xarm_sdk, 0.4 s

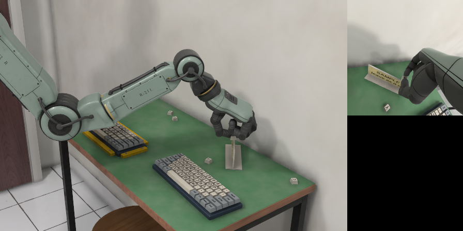R 751 68 84, 4 16 -99, 98 -20 1, 2, tips 22 40 129, 25 69 131, 8 53 79, -13 50 70. Base. Camera 506 -1043 650, 6 91 -41, 100 -7 1
arm.set_servo_cartesian([751.1, 67.7, 84.1, 179.5, -9.7, 78.5])
arm.set_gripper_position(13)
arm.move_thumb(22.2, 40.5, 128.9)
arm.move_index(24.7, 69.4, 130.8)
arm.move_middle(8.2, 53.3, 79.1)
arm.move_ring(-13.3, 49.8, 70.2)
base.move(0.0, 0.0, 0.0)

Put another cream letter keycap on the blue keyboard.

arm.set_servo_cartesian([662.9, 116.0, 83.2, 180.4, -9.8, 87.3])
arm.set_gripper_position(0)
arm.move_thumb(23.1, 44.0, 126.6)
arm.move_index(25.3, 66.4, 129.4)
arm.move_middle(8.2, 53.3, 79.0)
arm.move_ring(-13.2, 49.5, 70.9)
base.move(-0.1, 0.0, 0.0)
